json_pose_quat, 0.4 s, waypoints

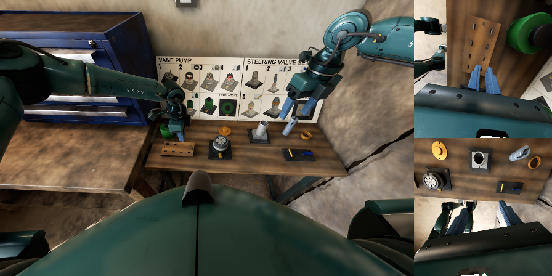R 430 -295 244, -1 1 -100, 21 -98 -1, 70. L 487 85 77, 0 0 -100, 100 -8 0, 14. Base. Head -3 51. Camera 105 -3 530, 63 -3 -77, -5 -100 0
{"right": {"position": [0.430, -0.295, 0.244], "rotation": [0.006, -0.994, -0.106, 0.003], "gripper": 0.070}, "left": {"position": [0.487, 0.085, 0.077], "rotation": [0.000, -0.736, -0.676, 0.002], "gripper": 0.014}, "base": [0.000, 0.000, 0.000], "head": [-0.046, 0.887]}

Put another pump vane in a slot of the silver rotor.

{"right": {"position": [0.430, -0.294, 0.244]}, "left": {"position": [0.492, 0.130, 0.047], "rotation": [0.002, -0.737, -0.676, 0.002]}}
